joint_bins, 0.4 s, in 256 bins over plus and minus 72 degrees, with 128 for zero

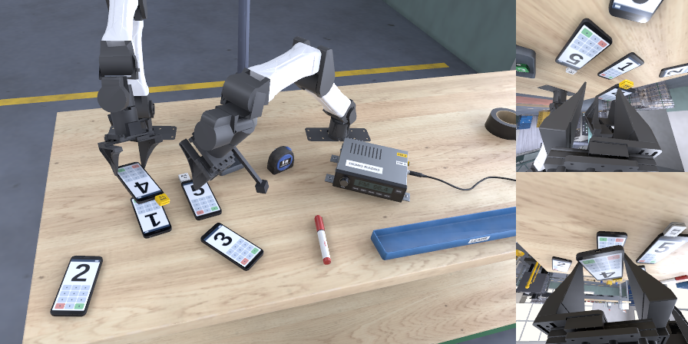R joints 3 -21 132 41 82 -31, 318 -285 86, 47 16 -87, -55 82 -15, 67. L joints 44 47 43 74 56 -80, 395 -99 112, -22 -56 -80, 80 -57 18, 50. Camera 1097 -57 765, -74 8 -66, 6 100 6

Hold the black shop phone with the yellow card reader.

144 133 119 134 128 116 194 128 128 128 128 128 128 169
